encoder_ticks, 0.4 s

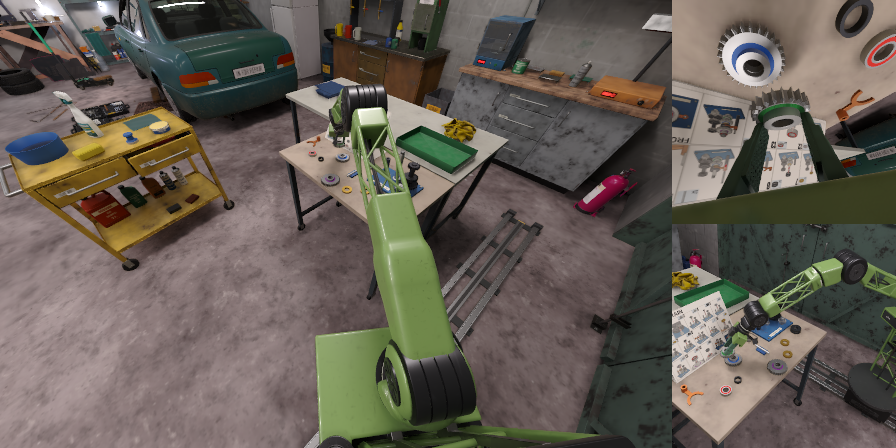R joints -3 65 57 -12 27 20, 1248 36 98, 53 -7 -84, 13 99 0, 42. Torso joints 676. Base. Camera 17 187 793, 64 -7 -76, -11 -99 0
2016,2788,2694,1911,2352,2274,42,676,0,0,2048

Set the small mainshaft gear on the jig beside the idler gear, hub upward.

2033,2714,2798,1762,2413,2517,31,676,0,0,2048
